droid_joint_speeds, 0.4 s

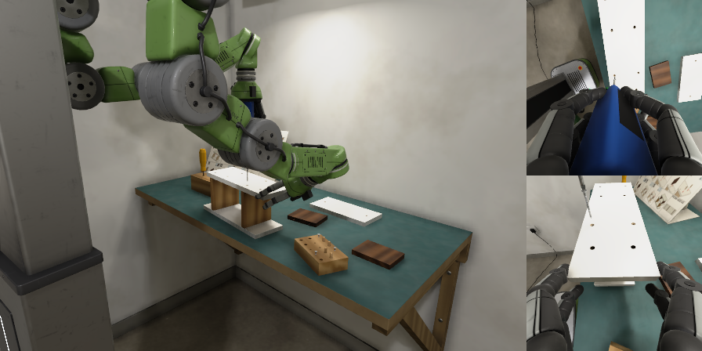R joints 5 -6 49 37 82 -94 24, 540 -39 144, 17 78 -60, 98 -21 0, 118, tips 19 -69 147, 18 65 147, -18 57 148, -18 -57 148. L joints -15 -1 82 36 111 160 -76, 524 76 344, -1 -2 -100, 93 -36 -1, 17, tips 21 15 144, 18 -18 145, -18 -17 145, -18 17 145. Torso joints 826. Base. Camera -273 -617 503, 75 59 -28, 62 -79 0

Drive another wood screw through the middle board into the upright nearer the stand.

[0.00, 0.02, -0.04, -0.02, 0.00, 0.02, -0.04, 0.22, 0.001, 0.093, 0.004, 0.000, -0.134, -0.017, 0.000, -0.132, -0.019, 0.000, 0.134, -0.019, 0.00, -0.03, 0.00, 0.00, 0.09, -0.10, 0.09, 0.98, 0.000, 0.000, 0.000, 0.000, 0.000, 0.000, 0.000, 0.000, 0.000, 0.000, 0.000, 0.000, 0.012, 0.000, 0.000, 0.000]
